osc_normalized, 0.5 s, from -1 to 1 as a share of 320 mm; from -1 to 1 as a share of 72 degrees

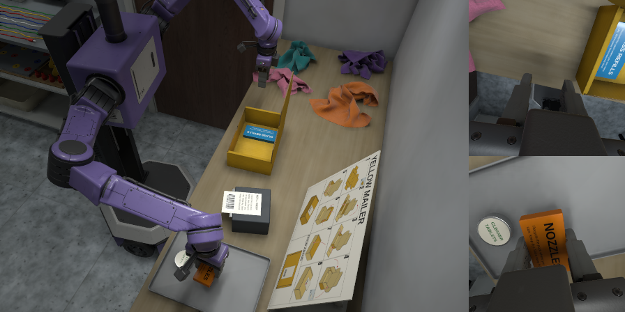R 499 -564 872, 0 0 -100, 97 -22 0, 47. L 519 148 947, 0 0 -100, -6 -100 0, 40. Base. Camera 634 -915 1766, -13 63 -76, 98 22 1

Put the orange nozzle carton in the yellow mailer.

[0.002, 0.393, 0.116, -0.003, -0.003, 0.042, 0.05, 0.000, 0.000, 0.000, 0.000, 0.000, 0.000, 0.15, 0.000, 0.000, 0.000]
